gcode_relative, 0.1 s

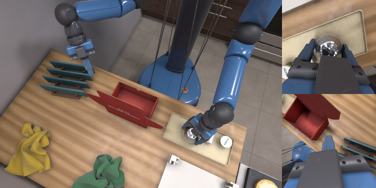R 512 -325 1050, 47 40 -79, 65 -76 0, 0. L 583 159 886, 23 -16 -96, -57 -82 0, 78. Base. Camera 769 -5 1675, -35 -14 -93, -33 94 -1

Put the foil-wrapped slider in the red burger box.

T1 G91 G1 X0.0 Y0.0 Z0.0 A0.0 B0.0 C0.0 S0.2
